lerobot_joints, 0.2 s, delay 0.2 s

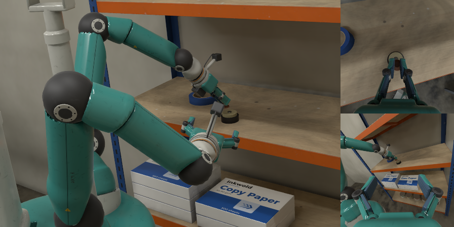R joints 9 1 137 83 65 58, 392 -66 1153, 33 94 -7, 88 -34 -33, 96. L joints 19 7 115 112 -21 61, 512 443 1033, 58 31 -75, 48 -88 0, 13. Torso joints 530. Camera 213 -1229 1653, 6 93 -36, 99 -11 -11
{"right_j1.pos": 9.1, "right_j2.pos": 1.1, "right_j3.pos": 137.5, "right_j4.pos": 83.0, "right_j5.pos": 65.2, "right_j6.pos": 57.6, "right_grip.pos": 100, "left_j1.pos": 18.8, "left_j2.pos": 6.6, "left_j3.pos": 114.9, "left_j4.pos": 111.7, "left_j5.pos": -21.2, "left_j6.pos": 60.6, "left_grip.pos": 13, "t1.pos": 530.0}

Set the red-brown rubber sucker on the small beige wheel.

{"right_j1.pos": 9.1, "right_j2.pos": 1.1, "right_j3.pos": 137.5, "right_j4.pos": 83.0, "right_j5.pos": 65.1, "right_j6.pos": 57.6, "right_grip.pos": 100, "left_j1.pos": 19.1, "left_j2.pos": 6.6, "left_j3.pos": 115.0, "left_j4.pos": 111.5, "left_j5.pos": -21.5, "left_j6.pos": 60.8, "left_grip.pos": 0, "t1.pos": 530.0}
